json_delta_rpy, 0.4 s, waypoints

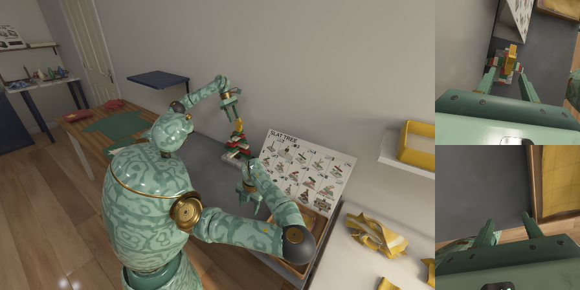R 393 -247 102, 0 0 -100, 21 -98 0, 59. L 653 156 289, 10 -45 -89, -97 -23 0, 50. Base. Camera -44 -625 789, 50 67 -55, 80 -60 -1

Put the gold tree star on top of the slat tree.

{"right": {"position": {"x": 0.0, "y": 0.3, "z": 0.0}}, "left": {"position": {"x": -38.2, "y": 69.7, "z": 9.0}, "rotation": {"roll": 1.9, "pitch": 0.9, "yaw": 4.5}, "grip": 0.51}}
